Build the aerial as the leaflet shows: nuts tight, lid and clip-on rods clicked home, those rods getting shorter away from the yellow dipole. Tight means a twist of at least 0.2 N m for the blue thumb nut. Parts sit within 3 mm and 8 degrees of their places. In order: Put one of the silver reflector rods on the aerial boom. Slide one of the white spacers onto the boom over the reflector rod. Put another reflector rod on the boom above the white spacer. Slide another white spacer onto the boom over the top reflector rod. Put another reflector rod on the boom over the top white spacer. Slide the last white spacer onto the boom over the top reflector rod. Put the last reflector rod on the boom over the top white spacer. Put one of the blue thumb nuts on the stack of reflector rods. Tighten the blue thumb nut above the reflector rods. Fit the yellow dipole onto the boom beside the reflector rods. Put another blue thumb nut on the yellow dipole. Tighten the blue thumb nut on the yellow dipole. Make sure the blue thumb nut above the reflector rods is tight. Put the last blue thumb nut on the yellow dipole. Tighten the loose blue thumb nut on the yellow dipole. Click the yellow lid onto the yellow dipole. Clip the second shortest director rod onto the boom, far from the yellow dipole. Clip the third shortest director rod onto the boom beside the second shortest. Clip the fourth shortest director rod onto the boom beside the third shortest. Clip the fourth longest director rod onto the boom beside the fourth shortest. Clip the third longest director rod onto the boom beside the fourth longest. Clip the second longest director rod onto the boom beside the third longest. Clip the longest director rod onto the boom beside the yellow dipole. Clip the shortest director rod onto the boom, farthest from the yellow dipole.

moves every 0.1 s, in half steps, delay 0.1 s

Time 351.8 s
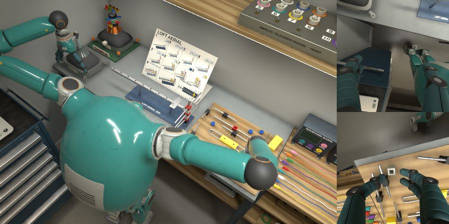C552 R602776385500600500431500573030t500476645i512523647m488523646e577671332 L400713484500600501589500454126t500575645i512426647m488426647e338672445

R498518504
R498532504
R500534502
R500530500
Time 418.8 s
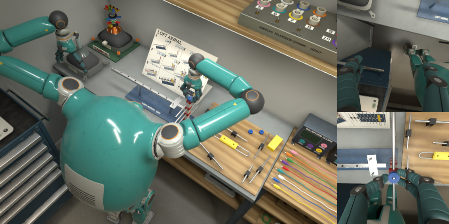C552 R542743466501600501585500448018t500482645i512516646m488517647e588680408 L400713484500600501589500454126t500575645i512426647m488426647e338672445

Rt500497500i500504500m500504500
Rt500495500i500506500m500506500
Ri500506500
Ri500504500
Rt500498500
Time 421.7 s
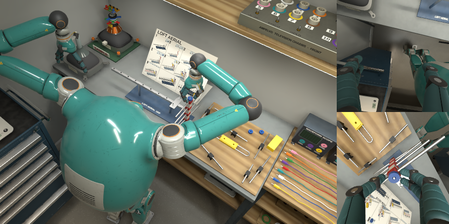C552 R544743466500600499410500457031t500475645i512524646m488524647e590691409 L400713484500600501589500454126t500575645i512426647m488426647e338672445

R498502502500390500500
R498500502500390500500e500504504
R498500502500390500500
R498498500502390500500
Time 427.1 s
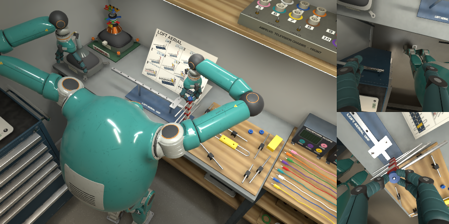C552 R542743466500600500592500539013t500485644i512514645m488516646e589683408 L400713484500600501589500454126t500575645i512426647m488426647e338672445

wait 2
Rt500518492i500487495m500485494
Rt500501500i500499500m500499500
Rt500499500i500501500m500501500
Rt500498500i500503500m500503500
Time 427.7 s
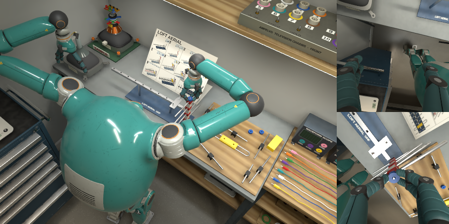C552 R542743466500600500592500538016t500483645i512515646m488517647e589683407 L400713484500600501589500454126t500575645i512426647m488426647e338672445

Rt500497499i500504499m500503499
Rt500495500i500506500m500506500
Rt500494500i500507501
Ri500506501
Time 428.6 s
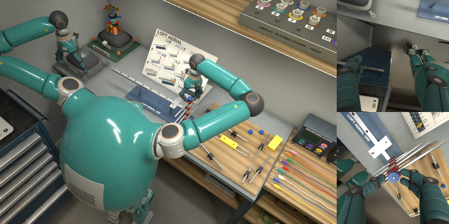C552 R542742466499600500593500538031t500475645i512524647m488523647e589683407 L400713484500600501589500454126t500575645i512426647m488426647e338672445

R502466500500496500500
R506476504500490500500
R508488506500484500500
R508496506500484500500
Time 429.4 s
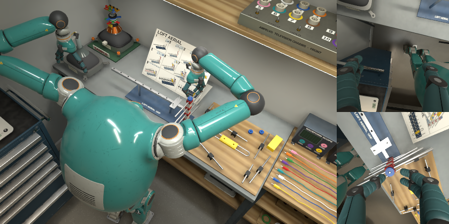C552 R545735467500600500586500550031t500475646i512524647m488523647e589681407 L400713484500600501589500454126t500575645i512426647m488426647e338672445

hold
B500499499
B499494497
B499488493
B499482489
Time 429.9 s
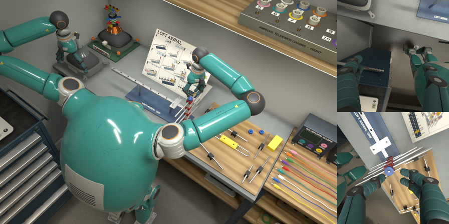C552 R546735466500600500587500550031t500475646i512524647m488523647e589681406 L402713484501600501589500454126t500575645i512426647m488426647e339672445

B499476485
B498471483
B498468481
B497466479
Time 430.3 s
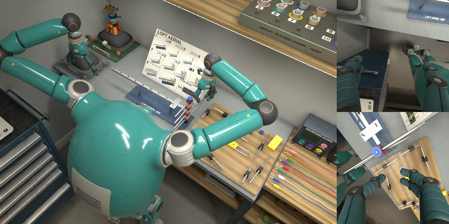C552 R559735456500600500589500546031t500475646i512524647m488523647e598681396 L416713481501600501586500450126t500575645i512426647m488426647e350672445

B497466479
B497466479
B498467480
B498469481
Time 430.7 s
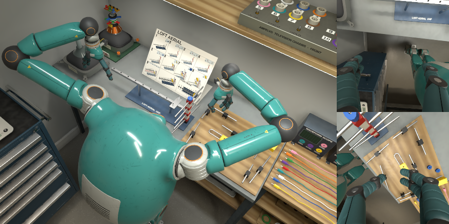C552 R576735441500600500592500540031t500475646i512524647m488523647e611681379 L434713475500600501583500444126t500575645i512426647m488426647e366672444

B498473483
B498478486
B499484490
B500489494
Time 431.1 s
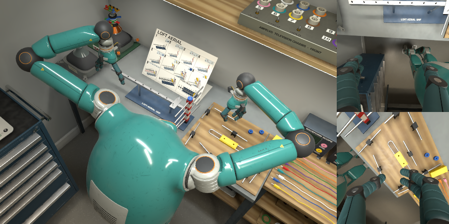C552 R587735430500600500593500536031t500475646i512524647m488523647e620681365 L448712470500600501580500440126t500575645i512426647m488426647e379672442

hold
hold
hold
hold
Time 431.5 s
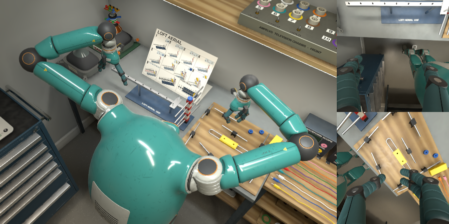C552 R589735428500600500594500535031t500475646i512524647m488523647e622681361 L450713470500600501580500440126t500575645i512426647m488426647e382672442

hold
hold
R504518502500492500500t500493500i500507500m500507500
R508540504500484500500t500491500i500509500m500509500
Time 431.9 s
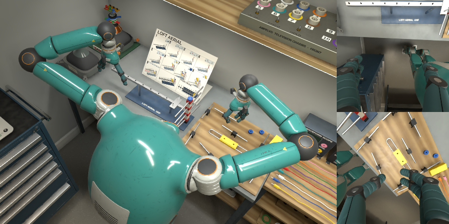C552 R589735428500600500593500536031t500475646i512524647m488523647e622681362 L450713470501600501580500440126t500575645i512426647m488426647e382672442

R514564507500478500500
R517578509500472500500
R519588509500466500500
R519590509500466500500
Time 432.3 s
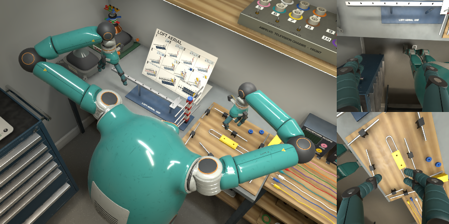C552 R592750430500600500585500552048t500467646i512532647m488532647e624687362 L450713470501600501580500440126t500575645i512426647m488426647e382672442

R519590509500466500500
R519588509502466500500e502538506
R517582509502470500500
R516570507500474500500
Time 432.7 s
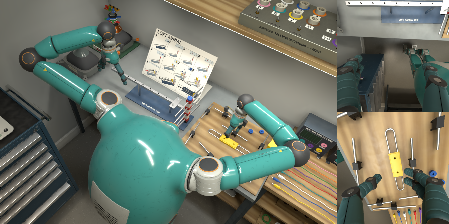C552 R597769432500600500569500572049t500466646i512533647m488532647e624697364 L450713470501600501580500440126t500575645i512426647m488426647e382672442

R510554505500480500500
R508536504502486500500
R504518502
R502506500500498498500
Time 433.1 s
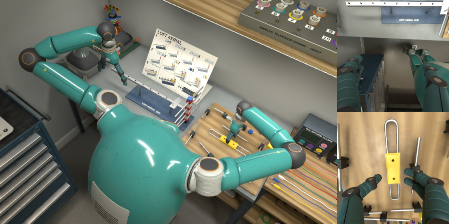C552 R599780433499600500559500581049t500466646i512533647m488532647e624703365 L450713470501600501580500440126t500575645i512426647m488426647e382672442

hold
hold
hold
hold
R498514500
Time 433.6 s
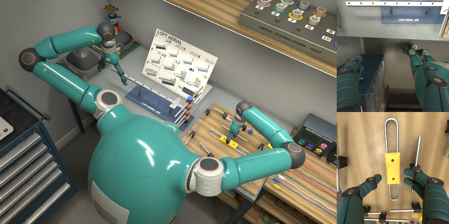C552 R599780433500600500558500581049t500466646i512533647m488532647e624704365 L450713470501600501580500440126t500575645i512426647m488426647e382672442

R496530500500502500500
R496536500
R498534500500502500500
R500530500
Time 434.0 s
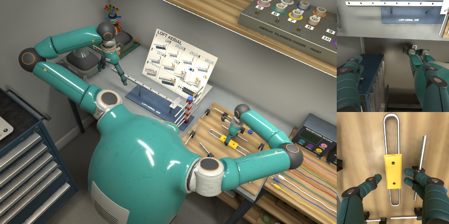C552 R598786433500600500559500581049t500466646i512533647m488532647e624707366 L450713470501600501580500440126t500575645i512426647m488426647e382672442

R500526498
R500518498m500501500
hold
hold
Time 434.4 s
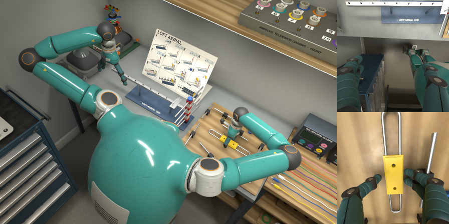C552 R598790433500600500560500580049t500466646i512532646m488532646e624710367 L450713470501600501580500440126t500575645i512426647m488426647e382672442

Rt500505500i500495500m500495500
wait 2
Rt500506499i500495500m500495500
Ri500495500m500495500
Rt500506500
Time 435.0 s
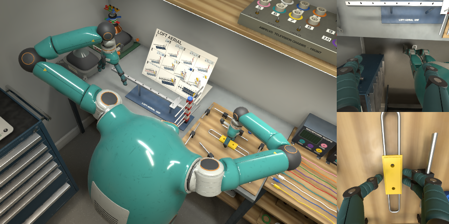C552 R598790433500600500560500580042t500469646i512528646m488528646e624710367 L450713470501600501580500440126t500575645i512426647m488426647e382672442

Rt500499500i500499500m500500501
Rt500505499i500497499m500497499
Rt500509497i500493498m500493498
Rt500514496i500490497m500490497
R500496500i500491498
R500484500i500491498m500490498
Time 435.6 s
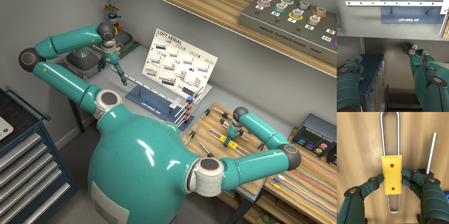C552 R598790433500600500560500580036t500473645i512526646m488525646e624710367 L450713470501600501580500440126t500575645i512426647m488426647e382672442

R500468500i500490498
R500458500e502472496
R500458500e502472496
R500466500e502480496
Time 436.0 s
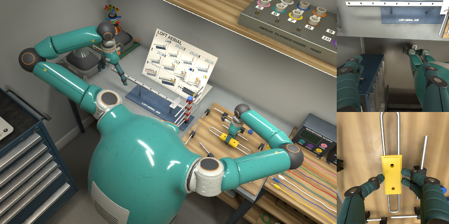C552 R598783433500600500560500580035t500473645i512526646m488525646e624706366 L450713470501600501580500440126t500575645i512426647m488426647e382672442

R500478500e500488498
R500490500
hold
hold
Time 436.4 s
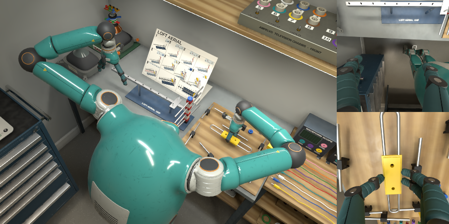C552 R598779433500600500560500580035t500473645i512526646m488525646e624703365 L450713470501600501580500440126t500575645i512426647m488426647e382672442

hold
hold
R490480507500492500500
R475458515500484500500
R462434524500476500500
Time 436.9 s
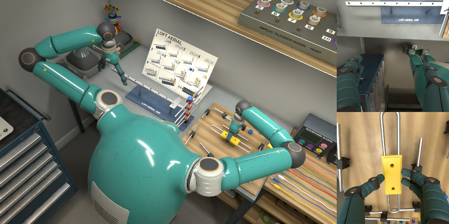C552 R597778433500600500558500582035t500473645i512526646m488525646e624703366 L450713470501600501580500440126t500575645i512426647m488426647e382672442

R452418529500470502500
R448410531500466500500
R446410533500466500500
R446412533500466500500e475456545
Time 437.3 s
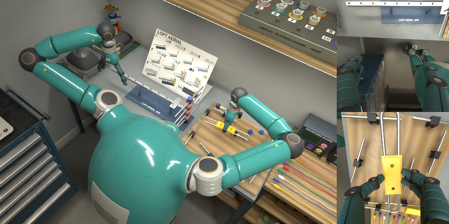C552 R588761439500600500539500592035t500473645i512526646m488525646e621696373 L450713470501600501580500440126t500575645i512426647m488426647e382672442

R448414531500466500500e473456544
R448424533500464502500e471464544
R446442533500464502500
R444460533500464500500
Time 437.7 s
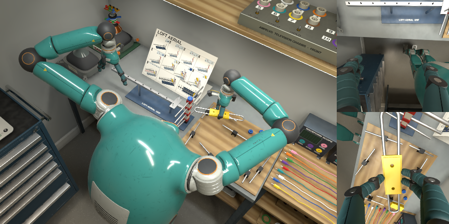C552 R576743446500600500514500599035t500473645i512526646m488525646e616687383 L450713470500600501580500440126t500575645i512426647m488426647e382672442

R444474535500464500500
R444484535500464500500
R444490535502462500500
R444494535502462500500
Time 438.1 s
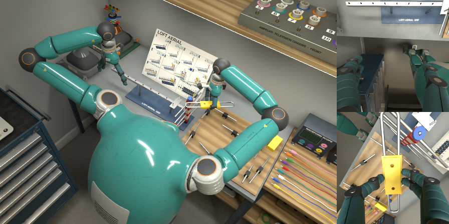C552 R564737454500600500486500599035t500473645i512526646m488525646e608685394 L450713470501600501580500440126t500575645i512426647m488426647e382672442

R444498535500464500500
R442498535500464500500
R442500535502462500500e454496539
R444500533502462500500
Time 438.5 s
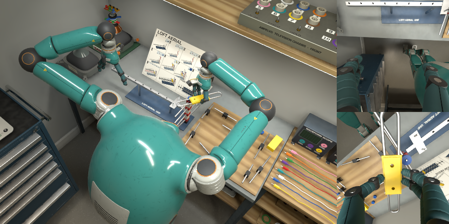C552 R552736461500600500459500591035t500473645i512526646m488525646e598685404 L450713470500600501580500440126t500575645i512426647m488426647e382672442

R444500533502464500500
R444500535502464500500
R444500535500464500500
R452502529500468500500
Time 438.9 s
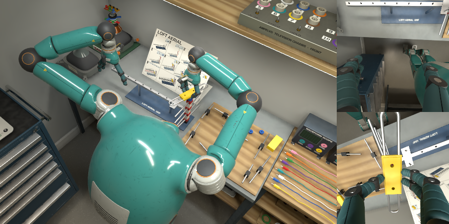C552 R539736469500600501435499576035t500473645i512526646m488525646e587685412 L450713470500600501580500440126t500575645i512426647m488426647e382672442

R459510524502472500500
R463532522502476500500
R467552520500478500500
R477554515500486502500
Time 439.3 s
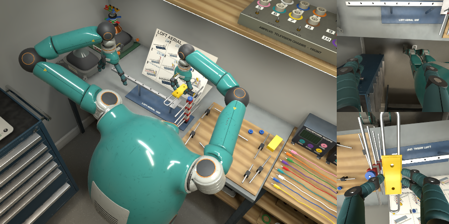C552 R530739475500600501420499560035t500473645i512526646m488525646e577688417 L450713470501600501580500440126t500575645i512426647m488426647e382672442

R488542507502492502500e492518506
R498522502
R500506498
hold
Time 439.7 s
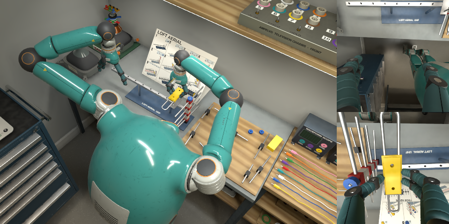C552 R526748477499600501416499554035t500473645i512526646m488525646e574692419 L450713470501600501580500440126t500575645i512426647m488426647e382672442

hold
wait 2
R500498502
hold
hold
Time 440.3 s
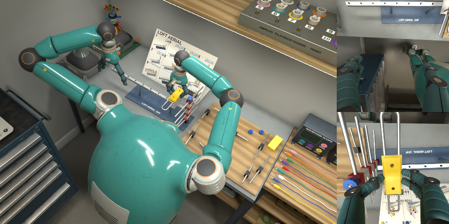C552 R527748477499600501416498554035t500473645i512526646m488525646e575692419 L450713470501600501580500440126t500575645i512426647m488426647e382672442

hold
R500516498500500498500
R500532498500502498500
R502536500500502498500
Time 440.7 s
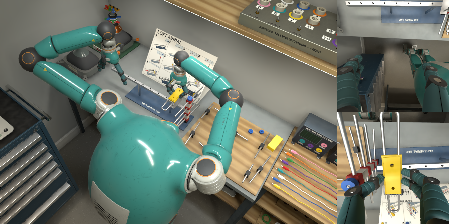C552 R526750477500600501416499554035t500473645i512526646m488525646e574693419 L450713470501600501580500440126t500575645i512426647m488426647e382672442

R502530500
R500526500
R500522500
R500512498
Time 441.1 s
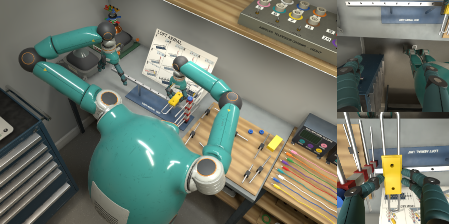C552 R527757477500600501416500555035t500473645i512526646m488525646e575697419 L450713470501600501580500440126t500575645i512426647m488426647e382672442

R500504498
hold
R500500500
R500502500
R500512500
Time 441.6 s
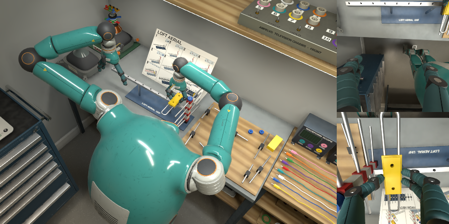C552 R527758477500600501416500555035t500473645i512526646m488525646e575698419 L450713470501600501580500440126t500575645i512426647m488426647e382672442

R500522500
R500524500
R500522500
R500514500
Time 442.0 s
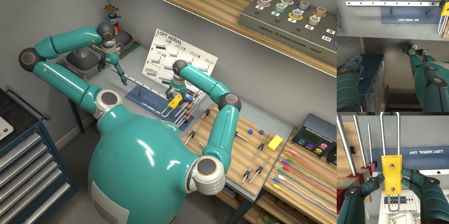C552 R527762477500600501416500555035t500473645i512526646m488525646e575700419 L450713470501600501580500440126t500575645i512426647m488426647e382672442

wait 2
Rt500509498i500493498m500492498
Rt500503499i500497499m500497499
Rt500499500i500501500m500501500
Rt500498500i500502500m500502500
Rt500498500i500503500m500503500
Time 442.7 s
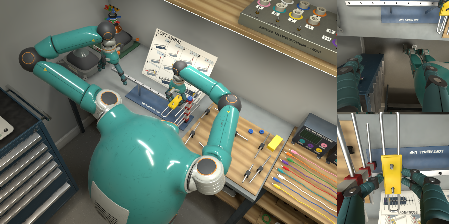C552 R527763477500600501416499555038t500472645i512526646m488526646e575701419 L450713470501600501580500440126t500575645i512426647m488426647e382672442

Rt500498500
R500496500
R500476500i500501500m500502500
R500450500i500501500
